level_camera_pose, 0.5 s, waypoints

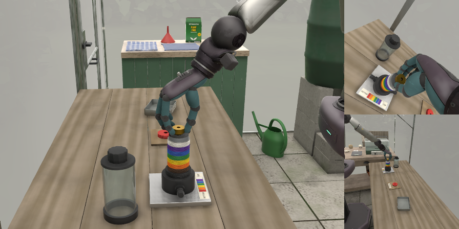R 14 333 816, 1 100 0, -99 1 -16, 21, tips 16 28 124, 21 63 125, 4 64 126, -13 57 122, -27 59 110. Base. Camera 499, 0 35 94, 100 0 0
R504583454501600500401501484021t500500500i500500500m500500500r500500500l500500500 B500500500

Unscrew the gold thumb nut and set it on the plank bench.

R504583454500600500427500432007t497509498i500493498m501493497r500501500
